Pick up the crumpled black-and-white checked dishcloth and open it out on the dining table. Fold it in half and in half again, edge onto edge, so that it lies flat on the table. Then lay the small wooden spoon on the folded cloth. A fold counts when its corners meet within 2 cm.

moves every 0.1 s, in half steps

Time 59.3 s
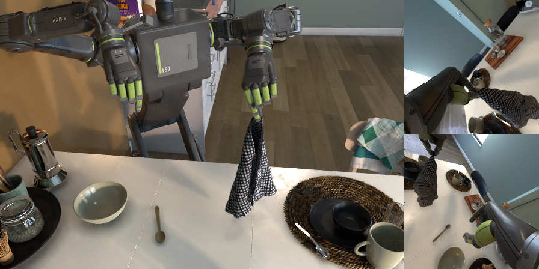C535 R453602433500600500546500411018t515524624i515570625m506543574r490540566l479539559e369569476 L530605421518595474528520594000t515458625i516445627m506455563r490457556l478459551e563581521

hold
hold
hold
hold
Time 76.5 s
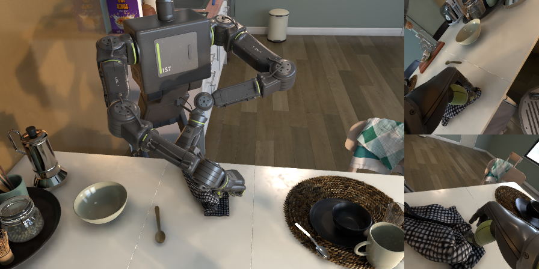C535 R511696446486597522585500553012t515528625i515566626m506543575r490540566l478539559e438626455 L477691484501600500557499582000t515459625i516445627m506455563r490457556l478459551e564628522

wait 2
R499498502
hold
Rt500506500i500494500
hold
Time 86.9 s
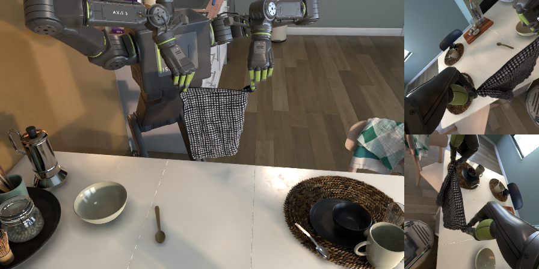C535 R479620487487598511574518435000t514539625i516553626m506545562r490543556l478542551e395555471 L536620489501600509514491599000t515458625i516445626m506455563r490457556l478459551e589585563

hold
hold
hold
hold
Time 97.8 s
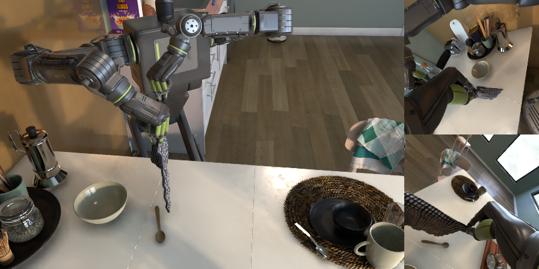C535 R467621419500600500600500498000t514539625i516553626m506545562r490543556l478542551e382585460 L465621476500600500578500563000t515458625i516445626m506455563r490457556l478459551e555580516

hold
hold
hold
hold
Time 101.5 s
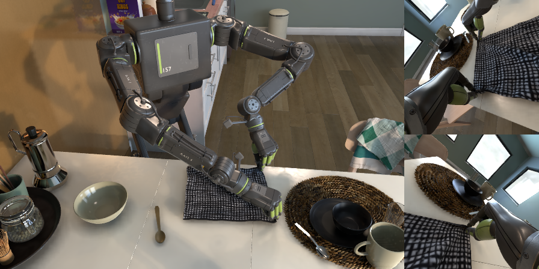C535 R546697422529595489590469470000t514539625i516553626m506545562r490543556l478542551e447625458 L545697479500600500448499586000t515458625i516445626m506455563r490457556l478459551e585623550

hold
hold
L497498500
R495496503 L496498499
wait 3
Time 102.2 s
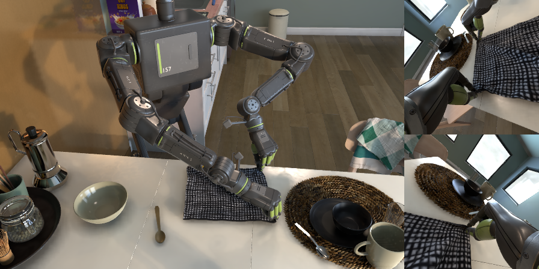C535 R546697422529595489590469470000t514539625i516553626m506545562r490543556l478542551e447625458 L544697479500600500449500586000t515458625i516445626m506455563r490457556l478459551e585623549

L510500501500496500500
L523502501500492500500
L528502500500490500500
L525502498500492500500
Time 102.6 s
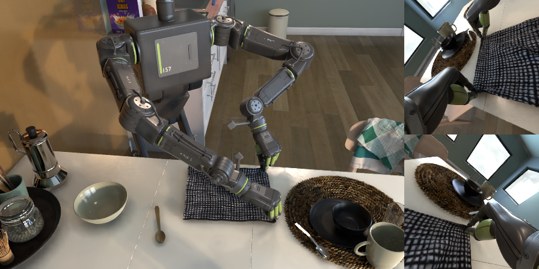C535 R546697422529595489590469470000t514539625i516553626m506545562r490543556l478542551e447625458 L548698479500600501445499583000t515458625i516445626m506455563r490457556l478459551e586623551

L514500499498494499500
hold
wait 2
L499498502t505466482i507536480m500500501r500500501l500500501
Lt502485492i503518491m500501505r500501502l501502502
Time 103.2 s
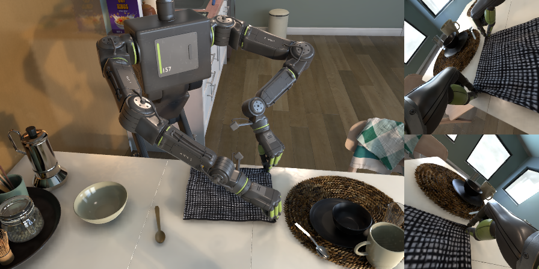C535 R546697422529595489590469470000t514539625i516553626m506545562r490543556l478542551e447625458 L551698479500600500442500582000t515458625i516445626m506455563r490457556l478459551e586623552

L499496502t500507499i499495499m500502508r500501505l501502505
L497494500500502500500t500515500i498486500m500500507r500502505l501502507
R497496503 L500488500500506500500t501516500i499485499m500500504l500501506
L500480500500512500500m500500502r500500502
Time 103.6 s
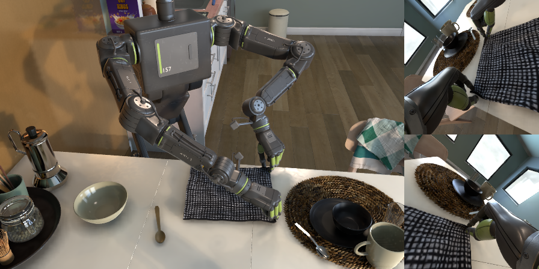C535 R546697422529595489590469470000t514539625i516553626m506545562r490543556l478542551e447625458 L551697479500600500444500583010t515470624i515435626m506456571r490459562l479461557e586623552

L499476502500522500500t500504500i500497500m500500502r500500502
L497478503498530499500m500500502r500500502l501500501
L500484503497534500500m500500502r500500502
L499488502497538500500t500499500m500500502r500500502
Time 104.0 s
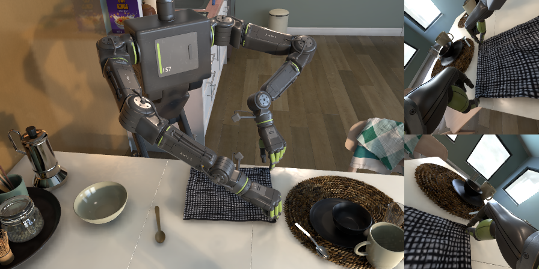C535 R546697422529595489590469470000t514539625i516553626m506545562r490543556l478542551e447625458 L551693479500600499462501592016t515475624i515432626m506456573r490459564l479461559e589619557

L499492502496538499500
L499494502496536499500r500501501
L497496500494536501500r500501501
L497496500494536501500
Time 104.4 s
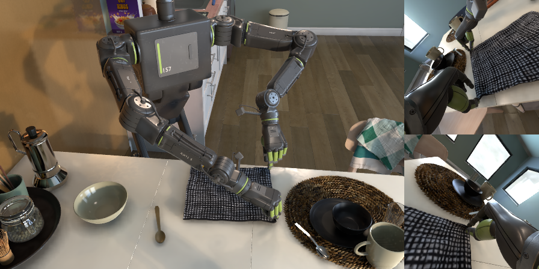C535 R546697422529595489590469470000t514539625i516553626m506545562r490543556l478542551e447625458 L551692479500600496489504599015t515474624i515432626m506456574r490459565l479461559e591616562

L499496502497536500500
L499496502497538500500e503470500
L496498502496538499500
L496498502496534499500
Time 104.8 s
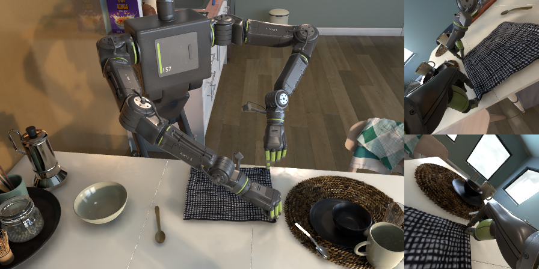C535 R546697422529595489590469470000t514539625i516553626m506545562r490543556l478542551e447625458 L551692479498600494517506598015t515474624i515432626m506456574r490460566l479461559e591610563

L497498500497528500500
L499496502497524500500
L499498502497522500500
L497498500497520500500
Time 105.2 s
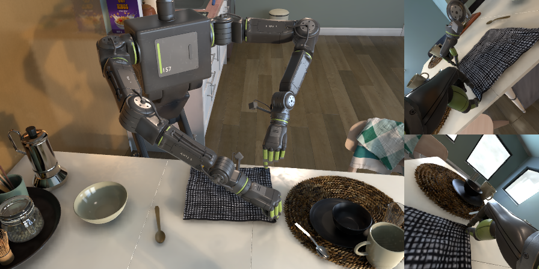C535 R546697422529595489590469470000t514539625i516553626m506545562r490543556l478542551e447625458 L551692479496600492535509593015t515474624i515432626m506456574r490460566l479461559e591604560

L496498502499520502500
L497498503498518499500
L500496500
hold
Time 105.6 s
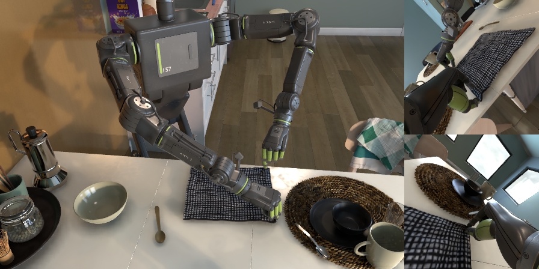C535 R546697422529595489590469470000t514539625i516553626m506545562r490543556l478542551e447625458 L551692479496599491546510588015t515474624i515432626m506456574r490460566l479461559e588593553

hold
hold
hold
L496498502500502500500
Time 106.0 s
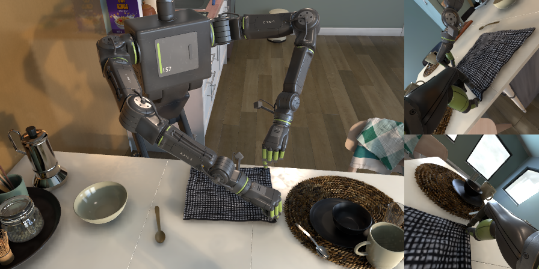C535 R546697422529595489590469470000t514539625i516553626m506545562r490543556l478542551e447625458 L551692479495599491546510588015t515474624i515432626m506456574r490460566l479461559e588593552

L497506503
L498518506
L498528509
L499528507
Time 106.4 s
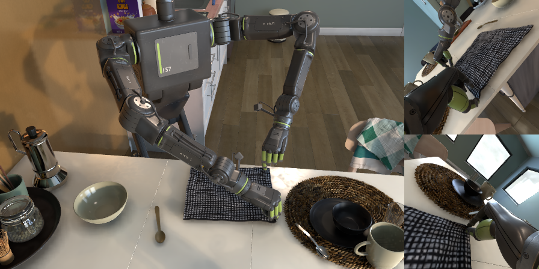C535 R546697422529595489590469470000t514539625i516553626m506545562r490543556l478542551e447625458 L551695480495599491547510588015t515474624i515432626m506456574r490460566l479461559e588597553

L497522503
L497512500
L496504499
L496502502
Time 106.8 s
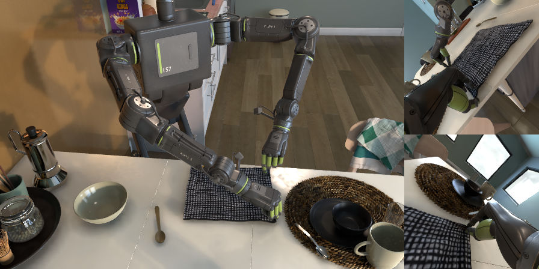C535 R546697422529595489590469470000t514539625i516553626m506545562r490543556l478542551e447625458 L551699480495599491547510588015t515474624i515432626m506456574r490460566l479461559e589600553

L496504502i500501499
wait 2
Li499500500
Lt501497500i500502500
Lt501492498i501506499m500500498r500500498l500499498
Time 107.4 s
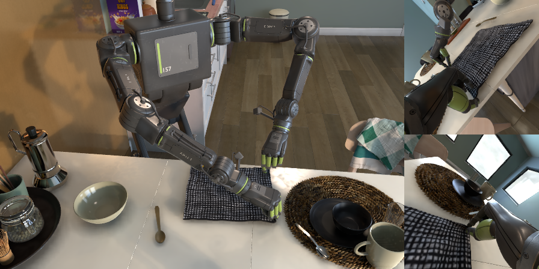C535 R546697422529595489590469470000t514539625i516553626m506545562r490543556l478542551e447625458 L551699480496600491547510588014t515474624i515433625m506456574r490460566l479461559e589601553

Lt501487497i501510497m500500497r500500497l500500497
Lt501490498i501508498m500500497l501500497
Lt500497500i500502500m500500497r500500497l501500497
Lt500502501i500499501m500500497r500500497
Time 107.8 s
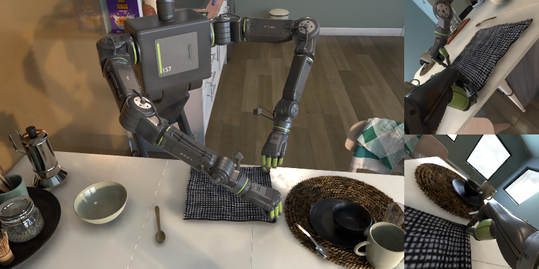C535 R546697422529595489590469470000t514539625i516553626m506545562r490543556l478542551e447625458 L551699480495599491547510588000t516464622i516441623m507456571r490460563l479461556e589601553

Lt500499500i500501500m500500497l500499498
Lt501487496i502513496m500500497r500499498
L497502500t502475489i504524489m500500497l500499499
L497504500t503471485i505528485m500500497r500499498l500499498
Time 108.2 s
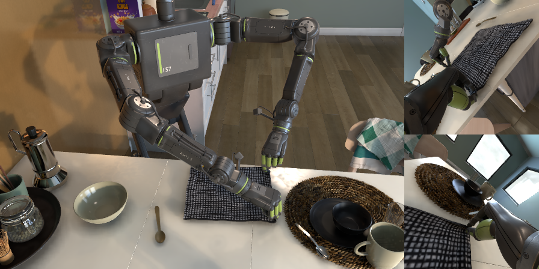C535 R546697422529595489590469470000t514539625i516553626m506545562r490543556l478542551e447625458 L551699480495599491547510588000t516462622i517443623m507456567r490459560l479460554e589601553

Lt503471485i505528485m500500497r499499498
Lt503472486m500499498r499499497l500499498
Lt503472486i505529485m500499498
Lt503471485r500499498l500499499
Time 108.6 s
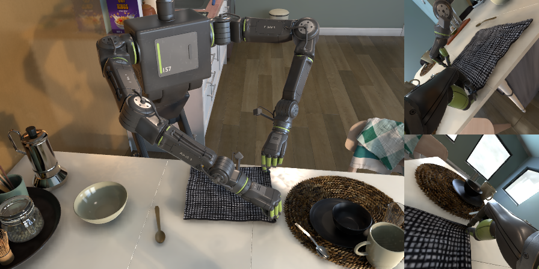C535 R546697422529595489590469470000t514539625i516553626m506545562r490543556l478542551e447625458 L551700480495599491547510588000t516461622i517443623m507455564r490458557l478459552e589602553

Li506530484
Lt504470485r500499499l500500499
Li506530484
R497496503 L499502502
R496484502502498501500 L496486502504500498500t504469484
R495472503502496504500 L494468501505500497500i506531483
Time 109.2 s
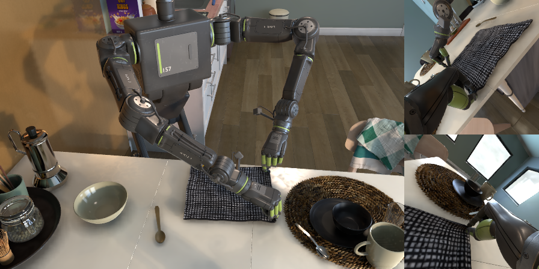C535 R546696422529595490590470470000t514539625i516553626m506545562r490543556l478542551e447624458 L551699480495600492547509588000t516461622i516443624m507455563r490457556l478458551e588600552

R492468501502496504500 L493458499505502497500e484444479
R492468504502496504500 L492460504505502497500
R495476503 L492472504504500495500i506531483
L493488502t504468483
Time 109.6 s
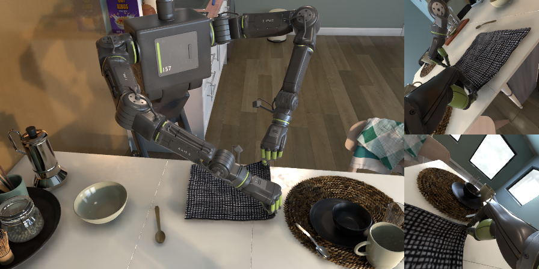C535 R545691422526596492592473472000t514539625i516553626m506545562r490543556l478542551e445621456 L550691480498600495548505588000t516461623i517444624m507455563r490457556l478458551e587591551

R497496503
L496498502i507532482
R496498502 Lt504467483
hold
hold
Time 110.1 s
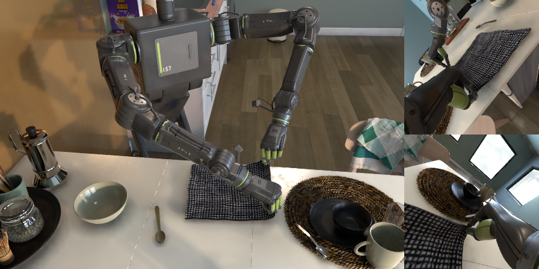C535 R545691422526596492592473472000t514539625i516553626m506545562r490543556l478542551e445621456 L550691480498600496547505588000t516461623i516444624m507455563r490457556l478458551e587592551

R496500502 Li507532482
hold
L496498502t504466482
hold
hold
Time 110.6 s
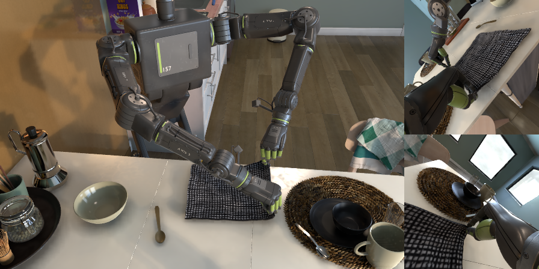C535 R545691422526596492592473472000t514539625i516553626m506545562r490543556l478542551e445621456 L550691480498600496547505588000t516461623i516444625m507455563r490457556l478458551e587592552

R487482503500498500500 L487482503503502500500i507533481
R477466502500494503500 L476466504e489468491
R465448502500492503500e464462481 L462448502504504498500e498480509
R458440504500492503500 L452440504505506497500e504492517
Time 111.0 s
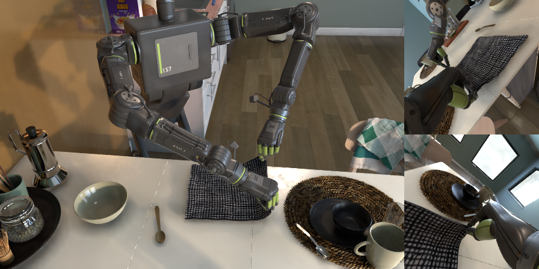C535 R541685422525597493593474475000t514539625i516553626m506545562r490543556l478542551e440616454 L546685480498600498549503587000t516461623i516444625m507455563r490457556l478458551e586588552

R448438503500490503500 L441438505505510497500e502496507
R436448504501490506500 L432448503504514498500e501504498
R429456504502492504500 L425458503503516500500e496508483
R427466504502492504500 L422464503501518498500
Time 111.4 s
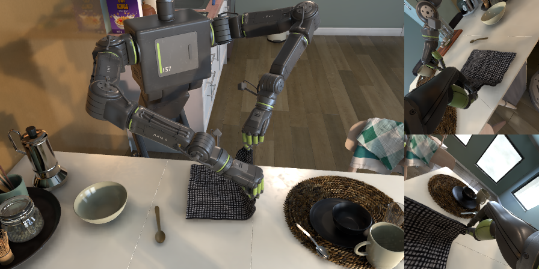C535 R529674423523597495595477481000t514539625i516553626m506545562r490543556l478542551e426607450 L532673481500600500557500582000t516461623i516444624m507455563r490457556l478458551e586588552

R424472504500490503500 L418470505501520498500
R421478504500490503500 L417478506501522498500
R419490503502492501500 L417492506501522498500
R421502504501492498500 L417504503503524497500
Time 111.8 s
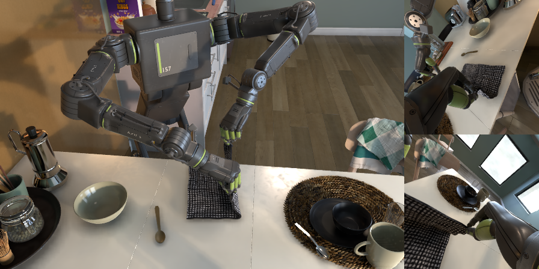C535 R512670423521598497597478487000t514539625i516553626m506545562r490543556l478542551e409607450 L515669481502600501569498572000t517461623i516444624m507455563r490457556l478458551e581585542

R424514504500494497500 L419516503505524497500
R428520502500494497500 L427520504505522497500e453504435
R443518502e453520513 L442518504503518497500
R462512505501496498500e468512510 L461512504503512497500
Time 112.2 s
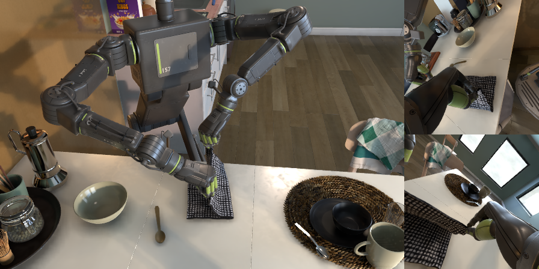C535 R497674423523597498597476491000t514539625i516553626m506545562r490543556l478542551e395612452 L499673481505600504580493560000t517462623i516444624m507455563r490457556l478458551e572585529

R483504504 L481506505
hold
hold
hold
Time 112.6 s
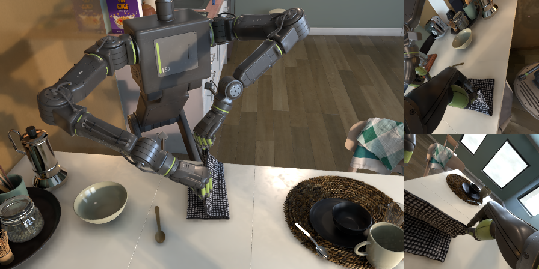C535 R495675424524597498597476492000t514539625i516553626m506545562r490543556l478542551e393612453 L497674481506600505581492558000t517462623i516444624m507455563r490457556l478458551e570586526

hold
hold
R502498501 L502498504
R504496501 L505500504
hold
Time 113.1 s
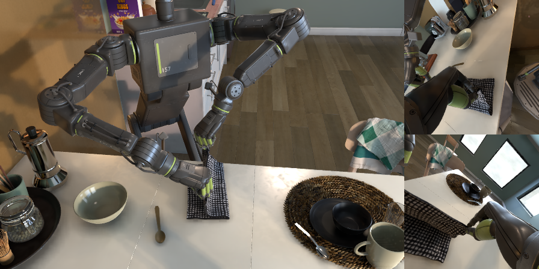C535 R495675424524597498597476492000t514539625i516553626m506545562r490543556l478542551e394613453 L497674482506600505581493558000t517462623i516444624m507455563r490457556l478458551e570586526

hold
R500498503
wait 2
R516492503 L513492503499494502500
R533486501499502502500 L531488503496486502500
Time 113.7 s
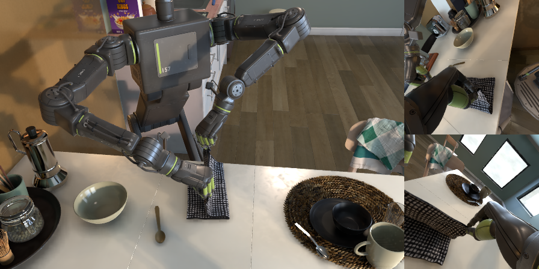C535 R497674424524597499597476491000t514539625i516553626m506545562r490543556l478542551e395612453 L499673481505600504579493561000t517462623i516444624m507455563r490457556l478458551e571586527

R554478501497504503500 L553482502496478502500
R570474501499506504500 L571478502496470505500
R582476501500506503500e578476487 L585482501496464505500
R589488499500508503500e590480492 L591492500495464503500
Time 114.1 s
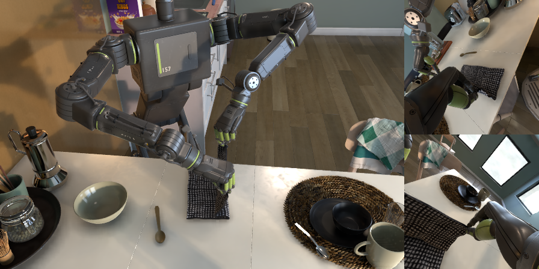C535 R513670423521598497597478487000t514539625i516553626m506545562r490543556l478542551e408608450 L515670481501600502563498577000t516461623i516444624m507455563r490457556l478458551e580585540

R595506498500508500500e599498497 L595508498496468502500
R598522498500510497500 L598524498499472502500
R589538499498510496500 L592538499499476502500
R581538500498508496500 L584540500500482500500
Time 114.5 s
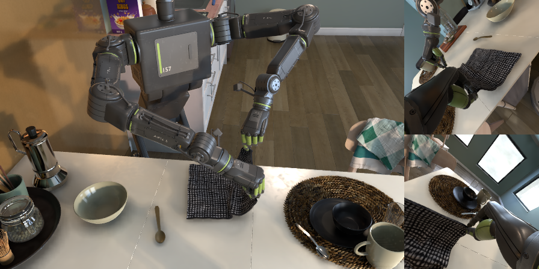C535 R533676422522597496596477481000t514539625i516553626m506545562r490543556l478542551e428610450 L536676481499600501547500588000t516461623i516444624m507455563r490457556l478458551e587590553

R560534500498506496500 L564534498500488497500
R538522501497506497500 L541522501500490497500
R516510500498504499500 L517508501
R503500500 L503500500
